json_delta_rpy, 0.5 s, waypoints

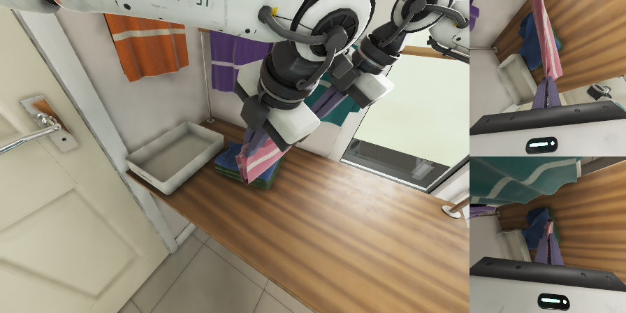R 566 -198 222, 30 29 -91, -75 -52 -41, 4. L 449 -31 221, 37 18 -91, -74 -54 -41, 3. Base. Head 0 42. Camera 154 0 466, 74 0 -67, 0 -100 0

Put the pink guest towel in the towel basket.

{"right": {"position": {"x": 0.3, "y": -0.3, "z": 0.0}, "rotation": {"roll": -0.2, "pitch": -0.4, "yaw": -0.3}, "grip": 0.00}, "left": {"position": {"x": -1.0, "y": 1.0, "z": -0.8}, "rotation": {"roll": 0.3, "pitch": 0.1, "yaw": 0.2}, "grip": 0.00}, "base": {"forward": -9.1, "left": -0.4, "turn_left": 14.3}, "head": {"pan": -0.1, "tilt": -0.1}}
